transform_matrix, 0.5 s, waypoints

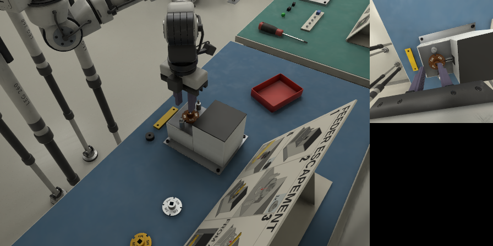R 654 -57 112, -2 0 -100, 97 -23 -1, 32. Camera 895 -547 660, -30 59 -75, 92 39 -5
matrix: 0.234 0.972 -0.015 0.654 0.972 -0.234 -0.001 -0.057 -0.004 -0.015 -1.000 0.112; gripper: 0.032

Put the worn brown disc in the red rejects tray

matrix: 0.235 0.972 -0.008 0.669 0.972 -0.235 0.003 -0.062 0.001 -0.009 -1.000 0.088
